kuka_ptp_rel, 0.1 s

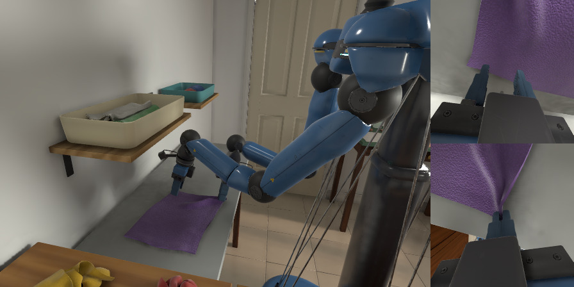R joints -18 -2 118 11 -102 3, 428 -57 26, 17 25 -95, 33 -92 -18, 4. L joints -27 30 80 -7 -95 -152, 606 -26 57, 27 -1 -96, -3 100 -2, 43. Torso joints 632. Base. Camera 277 789 577, 20 -92 -35, -98 -22 2

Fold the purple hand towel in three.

R: PTP_REL {A1 0.37, A2 -0.03, A3 -0.08, A4 0.70, A5 0.03, A6 -0.25}
R: GRIP(0.0)
L: PTP_REL {A1 -0.65, A2 1.82, A3 -3.67, A4 0.02, A5 1.01, A6 -1.97}
